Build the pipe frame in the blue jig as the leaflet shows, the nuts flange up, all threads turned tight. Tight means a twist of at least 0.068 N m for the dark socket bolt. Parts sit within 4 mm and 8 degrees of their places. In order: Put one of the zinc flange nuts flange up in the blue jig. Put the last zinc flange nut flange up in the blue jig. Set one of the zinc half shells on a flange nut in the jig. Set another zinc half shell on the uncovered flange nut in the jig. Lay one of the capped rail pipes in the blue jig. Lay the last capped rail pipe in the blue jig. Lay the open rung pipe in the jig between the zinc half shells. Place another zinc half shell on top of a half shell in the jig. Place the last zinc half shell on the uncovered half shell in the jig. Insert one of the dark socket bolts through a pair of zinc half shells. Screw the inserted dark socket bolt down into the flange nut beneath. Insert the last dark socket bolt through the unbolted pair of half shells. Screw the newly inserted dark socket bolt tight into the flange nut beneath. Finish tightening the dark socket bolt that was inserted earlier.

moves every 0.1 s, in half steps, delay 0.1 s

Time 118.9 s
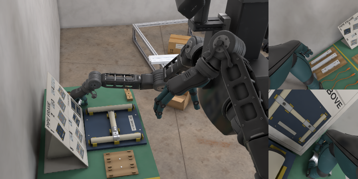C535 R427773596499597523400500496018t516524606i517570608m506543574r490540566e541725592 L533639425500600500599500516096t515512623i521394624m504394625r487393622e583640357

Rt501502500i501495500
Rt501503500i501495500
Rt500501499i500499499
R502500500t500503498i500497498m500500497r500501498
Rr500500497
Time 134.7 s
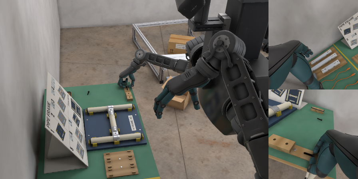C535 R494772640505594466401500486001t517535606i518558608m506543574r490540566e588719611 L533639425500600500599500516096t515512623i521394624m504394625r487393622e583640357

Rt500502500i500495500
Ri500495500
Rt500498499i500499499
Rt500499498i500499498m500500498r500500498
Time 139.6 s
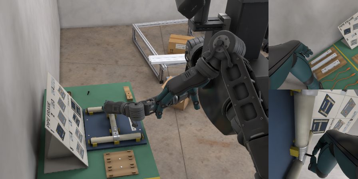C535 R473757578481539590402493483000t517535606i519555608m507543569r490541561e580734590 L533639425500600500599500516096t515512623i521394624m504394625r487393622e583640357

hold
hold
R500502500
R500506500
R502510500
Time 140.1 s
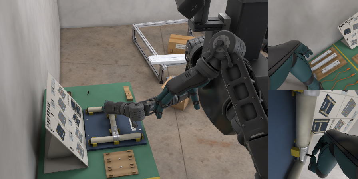C535 R473758578481539590402493483000t517535606i519555608m507543569r490541561e580734590 L533639425500600500599500516096t515512623i521394624m504394625r487393622e583640357

R502512498
R502512498
R500510500
R500508500
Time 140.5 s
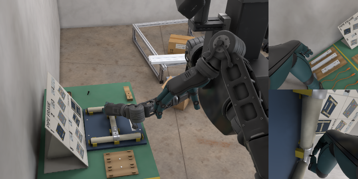C535 R473760578482539590402493483000t517535606i519555608m507543569r490541561e580734590 L533639425500600500599500516096t515512623i521394624m504394625r487393622e583640357

hold
hold
hold
Rt500501500i500499500
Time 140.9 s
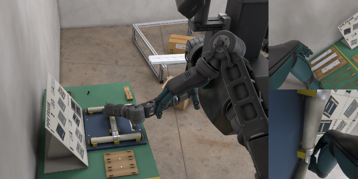C535 R473761578482539590402493483000t517535606i519555608m507543569r490541561e580734590 L533639425500600500599500516096t515512623i521394624m504394625r487393622e583640357

Rt501500500i500499500
Rt500498500i500502500
Rt500495501i500505499
Rt500493502i499509500m500500501r500500501
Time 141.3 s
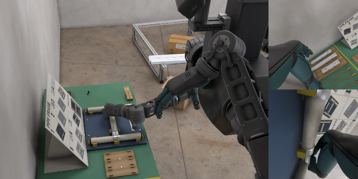C535 R473761578481539590402493483002t517533606i519557607m507543569r490541561e580734590 L533639425500600500599500516096t515512623i521394624m504394625r487393622e583640357

Rt500496500m500500502r500499503
Rt500499499m500500504r500499504
Rm500500504
Rr500500502
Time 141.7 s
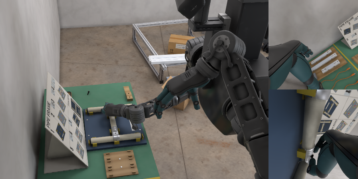C535 R473761578481539590402493483009t517530606i518564608m507543573r490540565e580734590 L533639425500600500599500516096t515512623i521394624m504394625r487393622e583640357

Rm500500502
Rr500500501
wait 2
R500492500496504501500
R500486498490508502500
R496484499474520505500
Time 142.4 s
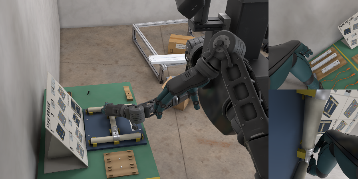C535 R474760578483540590401493484009t517530606i518564608m507543574r490540566e580735589 L533639425500600500599500516096t515512623i521394624m504394625r487393622e583640357

R494488501458530505500
R494490503448540507500
R494490503445542508500
R495492505443544508500e474512456
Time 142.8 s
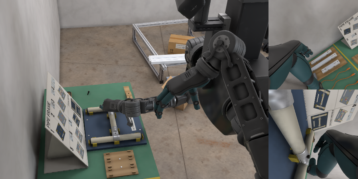C535 R473759577499564577401488509009t517530606i518564608m507543574r490540566e578739578 L533639425500600500599500516096t515512623i521394624m504394625r487393622e583640357

R497494507441544509500e468506479
R497494509441544509500e465500496
R499494506442540506500e474502488
R499496504452520503500e488498500
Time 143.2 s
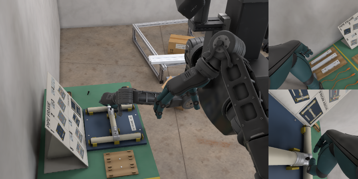C535 R473758577514592537411495546009t517530606i518564608m507543574r490540566e572739574 L533639425500600500599500516096t515512623i521394624m504394625r487393622e583640357

R500498500463496498500
R502500502479464496500
R504500499487442494500
R504500499493430493500
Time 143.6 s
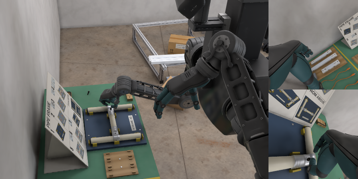C535 R473758576511597521404505529009t517530606i518564608m507543574r490540566e575738580 L533639425500600500599500516096t515512623i521394624m504394625r487393622e583640357

R502500500493426493500e518468588
R502500498493426493500
R502500500491428494500
R502502500491428494500
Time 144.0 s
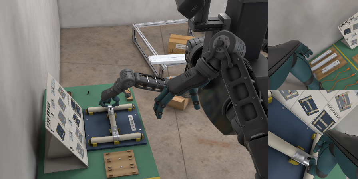C535 R473758576505598521402509484009t517530606i518564608m507543574r490540566e578731596 L533639425500600500599500516096t515512623i521394624m504394625r487393622e583640357

R502502498491428494500
R502500500493428493500
R502500500492428491500
R502500500490426492500
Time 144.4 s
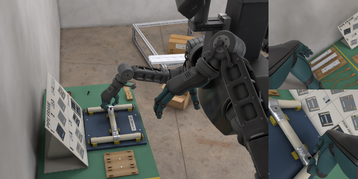C535 R474758576500598518422511438009t517530606i518564608m507543574r490540566e574723608 L533639425500600500599500516096t515512623i521394624m504394625r487393622e583640357

R500502500490426492500
R500500500491428494500e451476521
R500502500493428493500
R502502498493426493500
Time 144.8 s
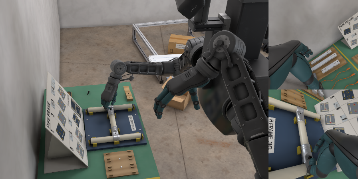C535 R474758575497599511463509408009t517530606i518564608m507543574r490540566e565718614 L533639425500600500599500516096t515512623i521394624m504394625r487393622e583640357

R500502500493426493500
R500500502493428493500
R498500502493432493500
R500502500493444493500
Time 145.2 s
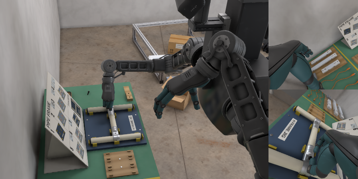C535 R474758575498600504514504401009t517530606i518564608m507543574r490540566e552714614 L533639425500600500599500516096t515512623i521394624m504394625r487393622e583640357

R500504500495460495500
R502512498498478498500
R501520496
R502516498
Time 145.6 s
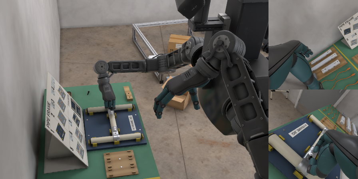C535 R474760574499600500538501407009t517530606i518564608m507543574r490540566e547713612 L533639425500600500599500516096t515512623i521394624m504394625r487393622e583640357

R500508500
R498500500502500500500
hold
hold
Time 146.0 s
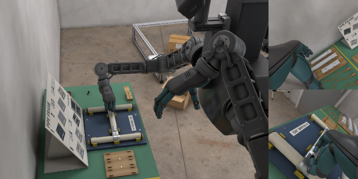C535 R474761574500600501538501407009t517530606i518564608m507543574r490540566e547713612 L533639425500600500599500516096t515512623i521394624m504394625r487393622e583640357

hold
hold
R500504500t500505500i500495500
R500506500
R502506500i501495500
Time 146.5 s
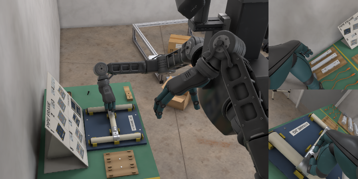C535 R474762574500600501538501407005t517532606i518562608m507543574r490540566e547714612 L533639425500600500599500516096t515512623i521394624m504394625r487393622e583640357

Ri501495500
Rt500499500i501495500
R500500500500508500500t500496500i500495500
R500502500500544500500i500495499
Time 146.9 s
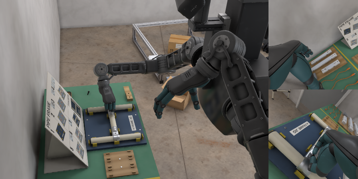C535 R474762574500600501538501407000t517534606i519556608m507543574r490540566e548714612 L533639425500600500599500516096t515512623i521394624m504394625r487393622e583640357

R498502500500586500500t500502499i500498498e575520509
R500500502498610500500t501506498i501497497m500500498r500500498
R500500502498616502500t501507498i501497498m500500497r500500497
R500500502500616502500t501506498i501495497m500500497e603534484
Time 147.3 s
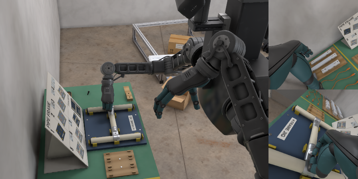C535 R474762575501600501480501402000t517534606i519554607m507543573r490541565e564718613 L533639425500600500599500516096t515512623i521394624m504394625r487393622e583640357

R500500500500616502500t501506498i501494497m500500497r500500497
R502500498498616502500t501507497i501492496m500500497r500500497e582546445
R502500498498616502500m500500497
R500500498500616502500t501508497i502491495m500500497r500501498e551560397
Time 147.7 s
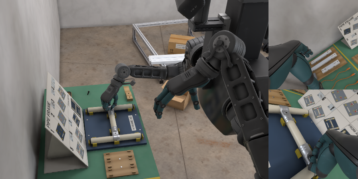C535 R474762575501600500410501456000t518535606i519554608m507543569r490541561e581727603 L533639425500600500599500516096t515512623i521394624m504394625r487393622e583640357

R500500498500616502500t501509496i502490494m500500497r500501498
R501500496500618502500
R501500496500618500500t501511495i501489493m500501498r500501498e486544385
R501500494500616500500e459526432
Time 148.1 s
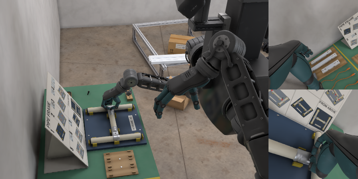C535 R474762576500600499403501526000t518535606i521554608m507543566r490542559e584737580 L533639425500600500599500516096t515512623i521394624m504394625r487393622e583640357

R501500496502616500500t501512494i501488492m500501498r500501498e439514468
R501500496502616500500e420508476
R501500496500610500500e417506456
R499498494500572500500
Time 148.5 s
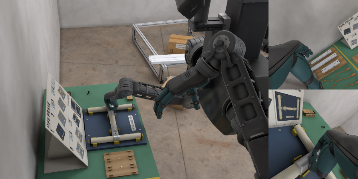C535 R474762576499600499460501591000t517535607i519554609m507545564r490543557e571740573 L533639425500600500599500516096t515512623i521394624m504394625r487393622e583640357

R499498494502530498500
hold
hold
hold
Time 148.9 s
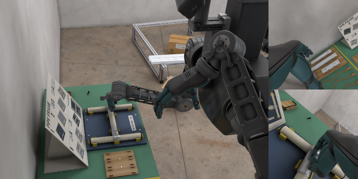C535 R475762576500600499472501596000t517535607i519554609m507545564r490543556e568740570 L533639425500600500599500516096t515512623i521394624m504394625r487393622e583640357

R500498498t501506497i501493496
R500496498500492500500t500499500i500499500
R498496498500456500500t500498500i500502500
R498498500500414498500t500495501i500505500
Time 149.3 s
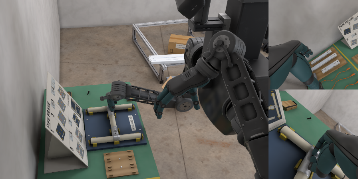C535 R474762575500600499468501595000t517535607i519554609m507545564r490543556e569740572 L533639425500600500599500516096t515512623i521394624m504394625r487393622e583640357

R500500502500390498500t500496500e565470612
R498500502500384500500t500499500i499505500m500500501r500500501
R496500499498382500500i499503499m500499505r500498505
R495500497498382500500m500498507r500498506
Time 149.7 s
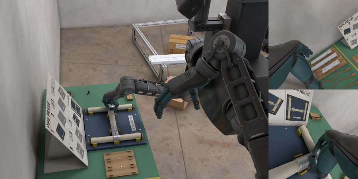C535 R474762576501600500412501548006t517532607i518560609m507545564r490543557e580732595 L533639425500600500599500516096t515512623i521394624m504394625r487393622e583640357

R498500498498384500500m499499507r500498506
R498498500498386500500t500501500m499500505r500499505
R496498501498388500500m500500502
R496498501500392500500m500500502e445414577
